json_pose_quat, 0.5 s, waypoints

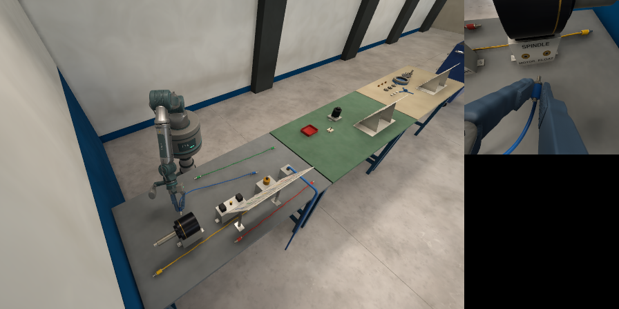R 696 -259 99, 60 -10 -79, -33 -93 -14, 15. Base. Camera 1373 -310 1196, -60 36 -72, 50 87 2
{"arm": {"position": [0.696, -0.259, 0.099], "rotation": [0.011, -0.929, 0.183, -0.321], "gripper": 0.015}, "base": [0.000, 0.000, 0.000]}

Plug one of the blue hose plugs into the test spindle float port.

{"arm": {"position": [0.729, -0.312, 0.064], "rotation": [0.014, -0.902, -0.014, -0.432], "gripper": 0.000}}
